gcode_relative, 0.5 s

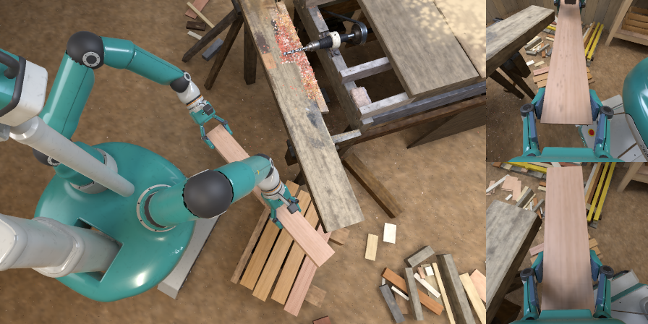R 225 -529 763, -24 -59 -77, -92 38 0, 67. L 360 -207 759, -32 -77 -56, -92 38 0, 67. Camera 39 -467 1765, 27 14 -95, 46 -89 0

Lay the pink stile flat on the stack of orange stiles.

T1 G91 G1 X-1.3 Y0.1 Z-17.2 A0.0 B0.0 C0.0 S57.0
T2 G91 G1 X-0.4 Y0.4 Z-17.3 A0.0 B0.0 C0.0 S57.0
